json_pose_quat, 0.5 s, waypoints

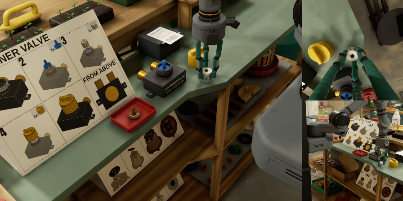R 498 -186 29, 0 0 -100, -97 -23 0, 36. Base. Camera -39 615 712, 55 -54 -64, -74 -67 -6
{"arm": {"position": [0.498, -0.186, 0.029], "rotation": [0.001, -0.785, 0.620, 0.002], "gripper": 0.036}, "base": [0.000, 0.000, 0.000]}

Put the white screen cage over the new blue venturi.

{"arm": {"position": [0.502, -0.181, 0.056], "rotation": [0.001, -0.790, 0.613, 0.002], "gripper": 0.001}}
